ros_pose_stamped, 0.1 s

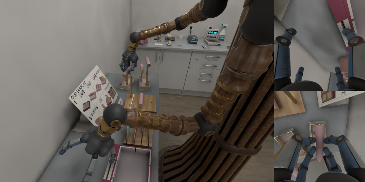R 580 -431 170, 23 -1 -97, 59 -79 15, 38, tips 0 -29 178, 28 4 177, 4 29 177, -25 -4 177. L 604 338 118, 46 8 -88, -86 -22 -47, 195, tips 0 110 179, 110 0 179, 0 -110 179, -110 0 179. Base. Camera 352 667 719, 11 -82 -56, -99 -14 2
right_pose: {position: {x: 0.5802, y: -0.4307, z: 0.1701}, orientation: {x: 0.941, y: 0.319, z: 0.106, w: 0.042}}
right_gripper: {position: 0.0377}
right_thumb: {thumb_x: 0.0000, thumb_y: -0.0287, thumb_z: 0.1776}
right_index: {index_x: 0.0285, index_y: 0.0039, index_z: 0.1770}
right_middle: {middle_x: 0.0039, middle_y: 0.0286, middle_z: 0.1766}
right_ring: {ring_x: -0.0248, ring_y: -0.0042, ring_z: 0.1767}
left_pose: {position: {x: 0.6037, y: 0.3380, z: 0.1183}, orientation: {x: -0.763, y: 0.598, z: -0.161, w: 0.181}}
left_gripper: {position: 0.1954}
left_thumb: {thumb_x: 0.0000, thumb_y: 0.1098, thumb_z: 0.1788}
left_index: {index_x: 0.1098, index_y: 0.0000, index_z: 0.1788}
left_middle: {middle_x: 0.0000, middle_y: -0.1098, middle_z: 0.1788}
left_ring: {ring_x: -0.1098, ring_y: 0.0000, ring_z: 0.1788}
base: {forward: 0.0000, left: 0.0000, turn_left: 0.000}

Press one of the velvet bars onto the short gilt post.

right_pose: {position: {x: 0.5801, y: -0.4306, z: 0.1681}, orientation: {x: 0.942, y: 0.315, z: 0.106, w: 0.042}}
right_gripper: {position: 0.0419}
right_thumb: {thumb_x: 0.0000, thumb_y: -0.0310, thumb_z: 0.1777}
right_index: {index_x: 0.0309, index_y: 0.0040, index_z: 0.1760}
right_middle: {middle_x: 0.0031, middle_y: 0.0309, middle_z: 0.1767}
right_ring: {ring_x: -0.0279, ring_y: -0.0032, ring_z: 0.1767}
left_pose: {position: {x: 0.6038, y: 0.3379, z: 0.1179}, orientation: {x: -0.763, y: 0.598, z: -0.161, w: 0.182}}
left_middle: {middle_x: 0.0000, middle_y: -0.1099, middle_z: 0.1788}
left_ring: {ring_x: -0.1099, ring_y: 0.0000, ring_z: 0.1788}
base: {forward: 0.0001, left: 0.0001, turn_left: 0.000}
